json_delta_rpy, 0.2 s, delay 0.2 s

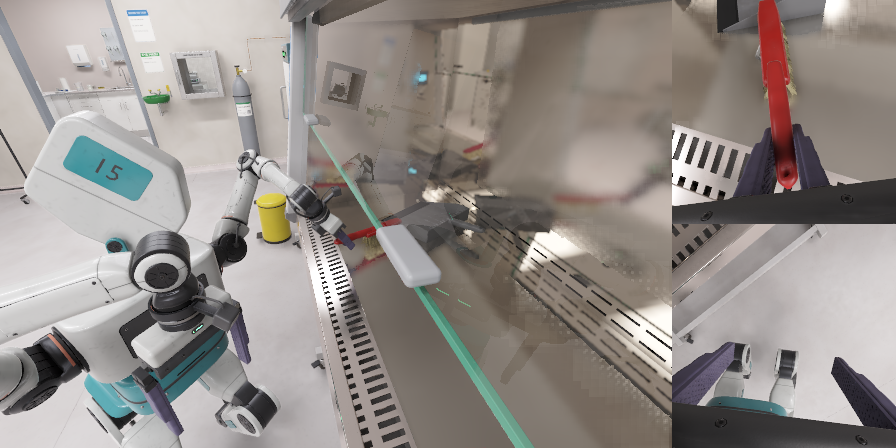R 395 -79 148, 0 0 -100, 0 -100 0, 128. L 299 524 53, 23 52 -82, 92 -38 1, 23. Camera 756 -226 629, -48 72 -49, 84 53 -5

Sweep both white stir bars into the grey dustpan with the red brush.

{"left": {"position": {"x": -25.1, "y": 14.5, "z": 0.8}, "rotation": {"roll": -0.1, "pitch": 0.0, "yaw": 4.9}, "grip": 0.00}}
